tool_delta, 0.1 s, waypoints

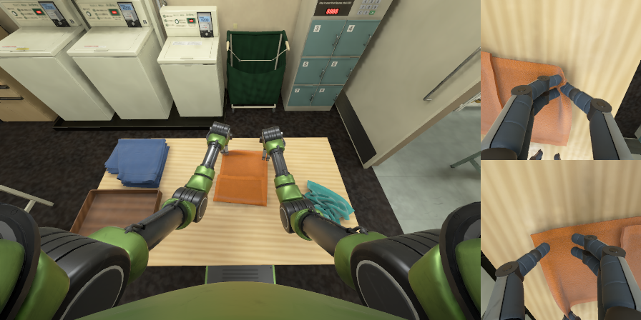R 143 804 541, -1 100 -7, -12 -7 -99, 32, tips 0 -26 146, 12 25 148, -12 23 147. L -85 804 567, 0 100 -7, 5 7 100, 0, tips 0 7 145, 12 -7 147, -12 -7 147. Base. Head 0 57. Camera 1656, 0 85 53, 100 0 0

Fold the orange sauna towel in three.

R497487502500500500522t500490499i500511499m500512499 L500501501t500477487i500518491m500519491 B501500500 E501500
